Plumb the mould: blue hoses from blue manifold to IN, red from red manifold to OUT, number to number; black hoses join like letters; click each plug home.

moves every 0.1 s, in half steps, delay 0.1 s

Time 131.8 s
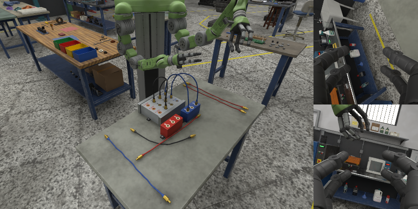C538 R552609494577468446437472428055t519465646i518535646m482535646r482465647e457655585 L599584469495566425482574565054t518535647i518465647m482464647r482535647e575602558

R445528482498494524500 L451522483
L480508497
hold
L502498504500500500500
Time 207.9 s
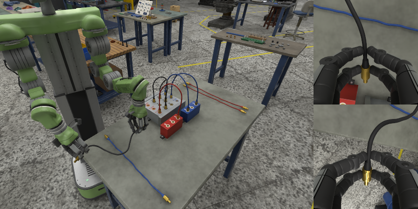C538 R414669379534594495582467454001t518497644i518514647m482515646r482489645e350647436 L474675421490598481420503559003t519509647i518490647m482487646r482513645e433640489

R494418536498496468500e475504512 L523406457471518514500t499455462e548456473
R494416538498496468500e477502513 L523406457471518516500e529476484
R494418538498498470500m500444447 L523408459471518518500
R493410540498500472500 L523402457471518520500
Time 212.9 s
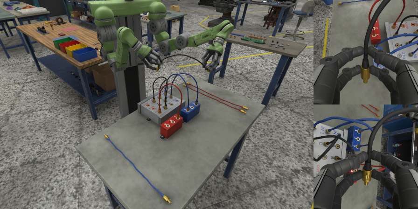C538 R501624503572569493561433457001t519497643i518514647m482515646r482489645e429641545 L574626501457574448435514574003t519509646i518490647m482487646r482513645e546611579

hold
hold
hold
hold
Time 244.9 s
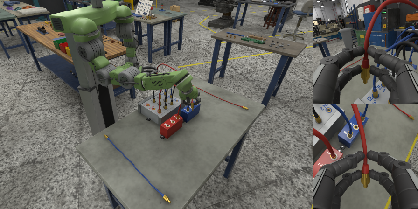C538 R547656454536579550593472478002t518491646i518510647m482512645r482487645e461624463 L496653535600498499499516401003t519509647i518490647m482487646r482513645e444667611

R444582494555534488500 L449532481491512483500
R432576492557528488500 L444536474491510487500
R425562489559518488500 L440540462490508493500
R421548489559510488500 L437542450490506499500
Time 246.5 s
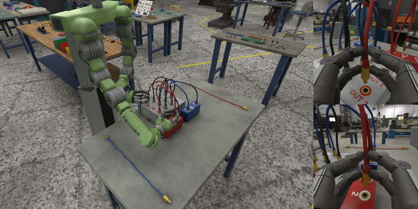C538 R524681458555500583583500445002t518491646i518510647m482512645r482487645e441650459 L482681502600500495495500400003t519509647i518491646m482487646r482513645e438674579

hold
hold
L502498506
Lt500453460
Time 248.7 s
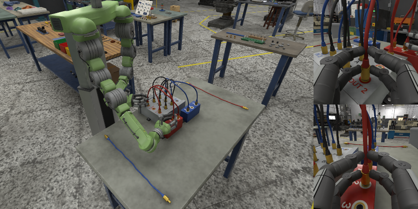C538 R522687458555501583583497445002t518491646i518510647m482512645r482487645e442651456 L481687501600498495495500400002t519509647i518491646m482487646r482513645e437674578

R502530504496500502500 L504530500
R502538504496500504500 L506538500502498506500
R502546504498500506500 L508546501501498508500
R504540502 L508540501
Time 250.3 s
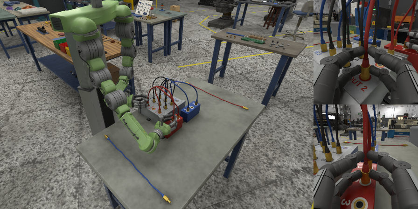C538 R522688458556501583583497445002t518491646i518510647m482512645r482487645e441653458 L481689501600499495495500400002t519510647i518491646m482487646r482513645e437674578

Rt500542467i500447448m500450456r500551456 Lt499457466i500552450m500552453r500449455
R498494502t500519488i500469478m500472483r500529483 L496496504t500480487i500529480m500530481r500471482
R496494502t500487499i500509498m500508500r500493500 L494496504t500513499i500490499m500494499r500507500
R494494498t500474500i500525499m500523501r500479501 L490496503t500525500i500474501m500478501r500522502
R485494485t500471500i500530500m500527501r500476501 L474494504t499528500i500469501m500475501r500525501
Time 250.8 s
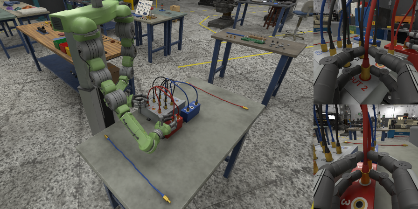C538 R522688457556501583583497444004t518490646i518510646m482512645r482485645e441653458 L481689501600499495495500400004t519511646i518491645m482486645r482514645e437674578

R472496470t500481501i500524501m500521502r500480501 L458494503500500498500t500518500i500477501m500479501r500520501
R467490458496498500500t500495500i500509500m500508500r500492500 L446488498500502496500t500505500i500491500m500492500r500507500
R465486454490498499500i500501500m500501500r500499500 L446482492498508494500t500499500i500499500m500499500
R466486462480498501500t500502500m500499500r500502500 L461482479497520488500i500502500m500502500r500498500
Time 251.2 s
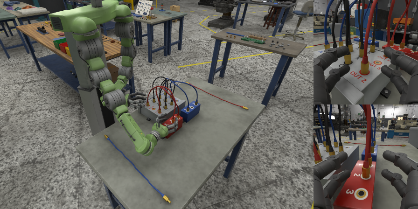C538 R518686451555501583583496445058t518463646i518537646m482537646r482463646e440651453 L473686501600497494494500400057t519537646i518463646m482463646r482537647e435673576

R470488474472496502500i500498500 L480484467497532480500t500499500
R473492480468494502500 L493490457497542478500i500501500
R473496480466494502500 L497496452497548480500
R474500476464494502500m500499500 L498504444497552486500
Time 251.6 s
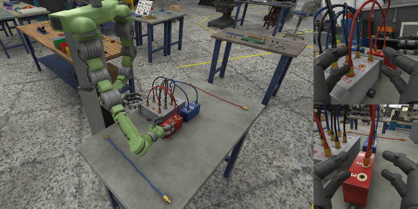C538 R511685443553519583585486449055t518465646i518535646m482536646r482464646e436649453 L468682492594484471470500404054t519535646i518465646m482465646r482535647e437674581

R472502472464494504500 L496510440499556492500
R472504472464492504500 L492514437498558500500
R472506472464492504500 L490520439500558506500
R472508472466492504500 L486524443501558512500
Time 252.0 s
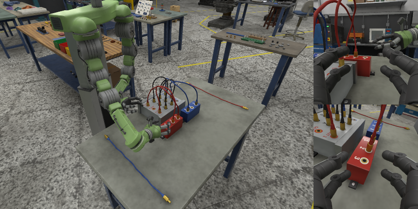C538 R506686438549538578587476457054t518465646i518535646m482535646r482465646e434648453 L467684480579479442441501419054t519535646i518465646m482465646r482535647e439675587

R472508472466490504500 L481524447503558518500
R474508470466490504500 L477526450505558522500
R474508470468490504500 L475526454506556526500
R472508470468490506500 L470526462510552531500
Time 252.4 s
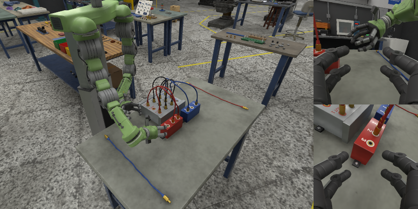C538 R501689431544558569590469469054t518465646i518535646m482535646r482465646e433648453 L463689467552487416414493449054t519535646i518465646m482465646r482535647e441675593

R472510470468490506500 L468524468514550533500
R472510468468490506500 L468522474518548535500
R472508468470490506500 L467520482522546536500
R472508470469488508500e498498504 L467516488526544536500e498486496
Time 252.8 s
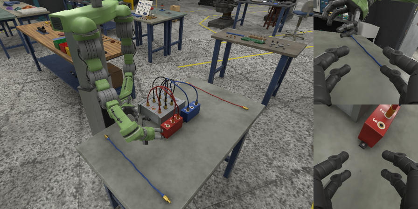C538 R495691423537573557593467483054t518465646i518535646m482535646r482465646e432648454 L456695459521503402405475479054t519535646i518465646m482465646r482535647e440675595

R472508470469488508500 L470514496530542534500
R472508470469488508500 L478516503538536531500
R472506468469490510500 L481510509540532527500
R472506470469490510500 L489508517547526523500
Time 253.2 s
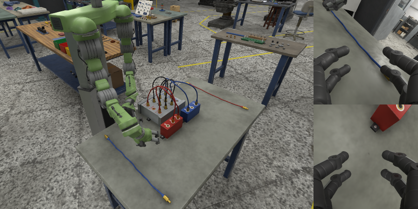C538 R488694415528587540595470500054t518465646i518535646m482535646r482465646e431650455 L448699457486528405412453500054t519535646i518465646m482465646r482535647e441671591

R472506472469488510500 L496504524551522517500
R470506474471488512500 L504498530555516512500
R470502472471490512500 L514490535556508506500
R470502474471492512500 L522478537556502498500
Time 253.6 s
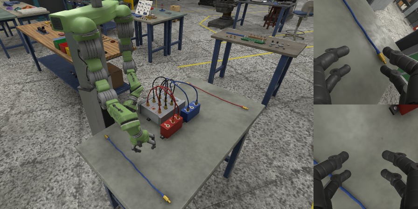C538 R483696409519595525597477512054t518465646i518535646m482535646r482465646e431652457 L447701462470552420418444494054t519535646i518465646m482465646r482535647e442666585

R470502474473492512500 L528470538555498492500
R468502474475492514500 L530460538549494487500
R466500472477492513500 L530458536543490485500
R468500472481494511500 L526464530533490486500
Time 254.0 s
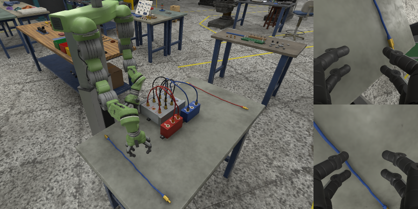C538 R476696401508599505597491522054t518465646i518535646m482535646r482465646e430657460 L453695471475581447416455471054t519535646i518465646m482465646r482535647e445656576

R472502474487496509500 L519474523523492487500
R481500485492498505500 L507488514512496493500
R492498495
R498498502
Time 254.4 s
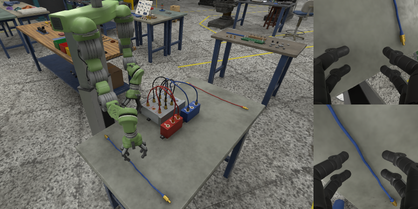C538 R471697396504600498597497525054t518465646i518535646m482535646r482465646e429658460 L457691475483589458415465461054t519535646i518465646m482465646r482535647e446653573

hold
L500498502
hold
B499499500
B495495501
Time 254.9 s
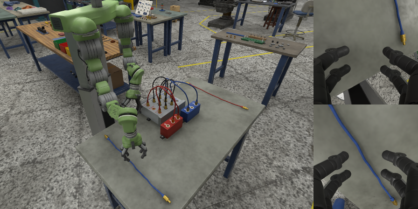C538 R471697396503600497597497525054t518465646i518535646m482535646r482465646e429659460 L457691475483589458415465461054t519535646i518465646m482465646r482535647e446652573

B488486502
B479475504
B471465505
B464458506
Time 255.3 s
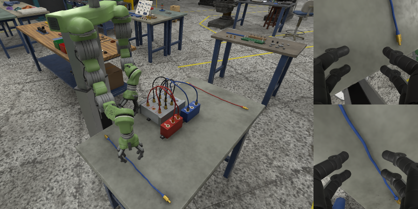C538 R465697393503600497597498526054t518465646i518535646m482535646r482465646e424659457 L451691472482589458415464460054t519535646i518465646m482465646r482535647e440652570

B460453506
B458450507
B458450507
B461453507
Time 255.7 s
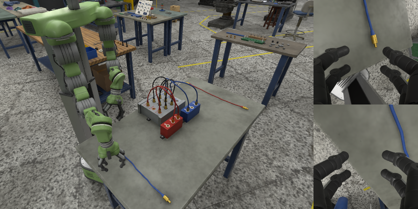C538 R444697380504600497596497527054t518465646i518535646m482535646r482465646e404659445 L428691459484589458416465459054t519535646i518465646m482465646r482535647e418652559

B465458506
B471466505
B478475504
B487485502
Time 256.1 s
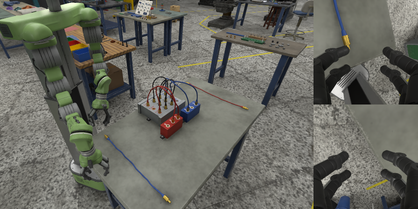C538 R428697370504600498596497529054t518465646i518535646m482535646r482465646e386659434 L410691449485589458416465457054t519535646i518465646m482465646r482535647e398652548

hold
hold
hold
hold
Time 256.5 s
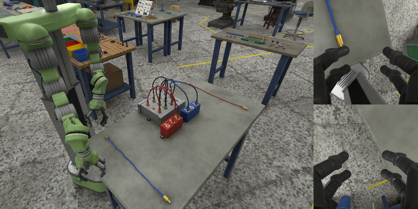C538 R426697370504600497596497529054t518465646i518535646m482535646r482465646e382659432 L409691448485589457417465457054t519535646i518465646m482465646r482535647e393652546

hold
hold
hold
hold
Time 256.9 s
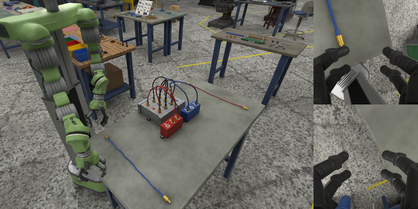C538 R426697369504600497596497529054t518465646i518535646m482535646r482465646e382659431 L408691447485589458417465457054t519535646i518465646m482465646r482535647e393652545

hold
R504494504 L516502493508496499500
R504492502 L531506480520490497500
R504492498500500502500 L542508469533486492500
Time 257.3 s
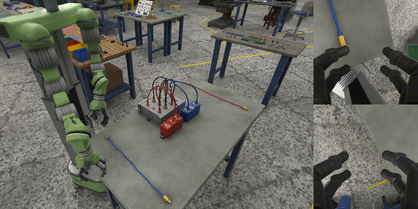C538 R427696370504600497596497529054t518465646i518535646m482535646r482465646e382658431 L412692446486592463418469452054t519535646i518465646m482465646r482535647e395650540

R504492498502500504500 L548512465541484489500
R506492500502500504500 L552510469543480487500
R508490503 L550508477539480489500
R506490504500500502500 L537510486531482492500
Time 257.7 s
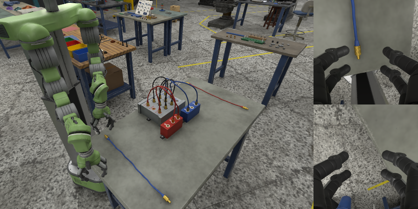C538 R428695369501600498596499529054t518465646i518535646m482535646r482465646e384656430 L423695440496599491424491436054t519535646i518465646m482465646r482535647e401640519

R504490504 L524514494522486495500
R502492504 L510510499512492497500
hold
hold
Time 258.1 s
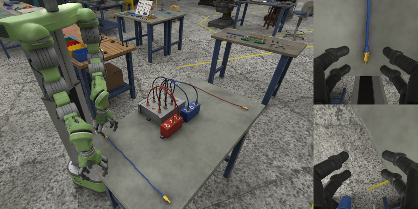C538 R429694369501600498596500529054t518465646i518535646m482535646r482465646e385655430 L426697439498600502428500431054t519535646i518465646m482465646r482535647e403636512

hold
hold
L498518502t500498500i500502500m500503500r500497500
L498536502t500492500i500508500m500508500r500492500
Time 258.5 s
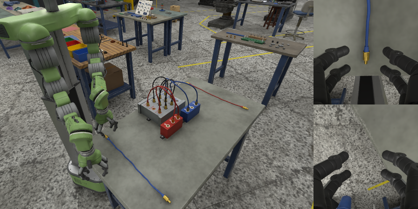C538 R429694369501600498596500529054t518465646i518535646m482535646r482465646e385655430 L426697439499600501428500431054t519535646i518465646m482465646r482535647e403636512

L496550502500502500500t500488500i500512500m500512500r500488500
L496552502t500488500i500512500m500512500r500488500
L496552504t500494499i500508498m500509498r500491498
L498544504498500500500t500479492i500530488m500530488r500469487
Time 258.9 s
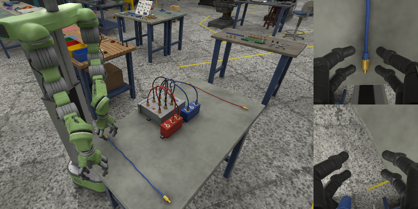C538 R429694369501600498596500529054t518465646i518535646m482535646r482465646e385655430 L425708439499600502427500431031t519523646i518476646m482476646r482523647e403640512

L500534502t500499500i500501500m500502500r500498500
L500526502t500486495i500519493m500519493r500481493
L498522504t500509504i500487506m500489505r500512505
Lm500489505r500512505
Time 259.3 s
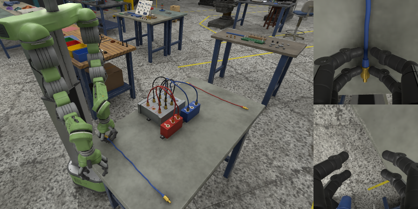C538 R429694369501600498596500529054t518465646i518535646m482535646r482465646e385655430 L425713438498600501427500431004t519511643i518492642m482487643r482512643e403642511

Lt500510504i500485505m500488505r500513505
L500504504r500509503
Lt500503501m500493502
Lt500499501i500500501m500500501r500500501
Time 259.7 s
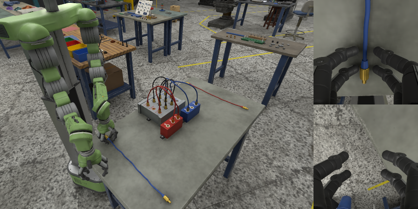C538 R429694369501600498596500529054t518465646i518535646m482535646r482465646e385655430 L425714438499600501427499431024t519520646i518480646m482480647r482521647e403643511

Lt500496500i500503501m500504500r500495500
Lt500495500m500505500
Lt500494499i500505500m500506499r500493499
Lt500495500i500505500m500505500r500494500
Lt500495500m500505500r500495500
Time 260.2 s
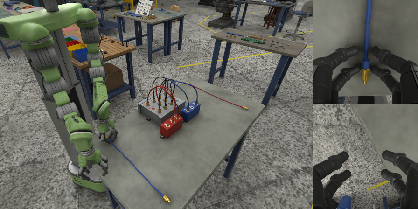C538 R429694369501600498596500529054t518465646i518535646m482535646r482465646e385655430 L426714439499600501427500431017t519515646i518482646m482484647r482516647e403643511

Lt500496500i500505500m500501500r500500499
Lt500495500i500505500m500500499r500501499
Lt500495500i500505500
Li500504500
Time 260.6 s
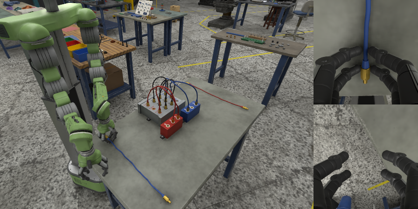C538 R429694369501600498596500529054t518465646i518535646m482535646r482465646e385655430 L426714438499600501427500431006t519509646i518487646m482484647r482516646e403643511

Lt500495500i500505500
Lt500494500m500500501
Li500506499m500499500r500501500
Lt500498499i500507499
